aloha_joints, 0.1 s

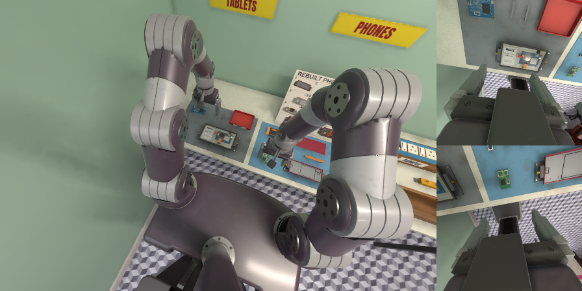R joints -19 20 27 119 0 14 19, 338 -90 165, 0 0 -100, 0 -100 0, 94. L joints 9 28 19 99 0 34 -9, 452 254 208, 0 0 -100, 0 -100 0, 94. Torso joints 813. Camera 1 24 845, 41 16 -90, 36 -93 0
[0.163, 0.488, 0.334, 1.719, 0.000, 0.601, -0.163, 1.00, -0.339, 0.351, 0.480, 2.072, 0.000, 0.238, 0.339, 1.00, 0.813]

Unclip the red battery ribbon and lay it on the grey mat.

[0.163, 0.489, 0.333, 1.718, 0.001, 0.602, -0.164, 1.00, -0.339, 0.353, 0.479, 2.071, -0.001, 0.239, 0.340, 1.00, 0.813]
